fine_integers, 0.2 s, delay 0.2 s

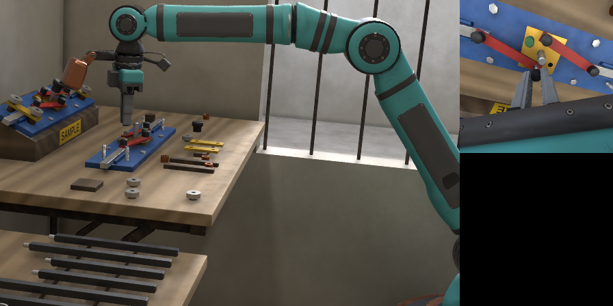R 927 196 68, 0 0 -100, -59 81 0, 15. Camera 250 1839 447, 24 -94 -24, -96 -26 7
92651,19582,6799,-9716,29848,34,1471

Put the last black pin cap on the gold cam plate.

92655,19617,4731,-9716,29854,30,0
